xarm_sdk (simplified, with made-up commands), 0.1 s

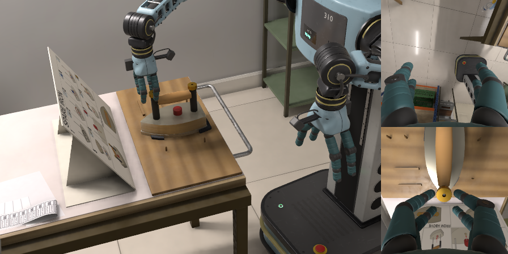R 584 -190 152, 0 0 -100, 17 99 0, 33, tips 19 -25 131, 19 25 132, -19 24 131, -19 -24 131. L 412 410 277, 0 0 -100, 0 -100 0, 112, tips 19 66 131, 19 -66 131, -19 -66 131, -19 66 131. Base. Camera 1033 1129 1057, -32 -73 -60, -90 44 -6
right.set_servo_cartesian([583.5, -189.9, 151.9, -179.9, 0.0, 170.3])
right.set_gripper_position(253)
right.move_thumb(18.8, -24.7, 131.1)
right.move_index(18.6, 24.7, 131.5)
right.move_middle(-18.6, 23.8, 131.1)
right.move_ring(-18.6, -23.6, 130.9)
left.set_servo_cartesian([412.2, 409.9, 277.3, 179.9, 0.1, 0.0])
left.set_gripper_position(850)
left.move_thumb(18.6, 66.1, 131.1)
left.move_index(18.6, -66.1, 131.0)
left.move_middle(-18.6, -66.1, 131.0)
left.move_ring(-18.6, 66.1, 131.0)
base.move(0.0, 0.0, 0.0)

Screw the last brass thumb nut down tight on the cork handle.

right.set_servo_cartesian([581.9, -177.3, 151.4, -179.9, -0.1, 209.8])
right.set_gripper_position(257)
right.move_thumb(18.9, -25.0, 131.1)
right.move_index(18.6, 25.7, 131.5)
right.move_middle(-18.6, 23.5, 131.1)
left.set_servo_cartesian([412.2, 410.1, 277.3, 179.9, 0.1, 0.0])
